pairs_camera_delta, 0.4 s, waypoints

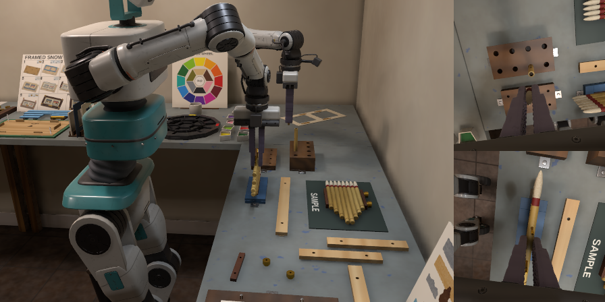R 89 31 1340, 2 93 37, 99 3 -13, 11. L 210 -110 1518, 2 93 37, -13 37 -92, 10. Base. Camera 628, -3 -93 -37

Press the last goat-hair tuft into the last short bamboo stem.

R: grip=-11 | L: position x=+24 y=+0 z=-12 rotation rx=+0.1 ry=+0.1 rz=-0.5 grip=-10 | base forward=+0 left=+0 turn_left=+0.0
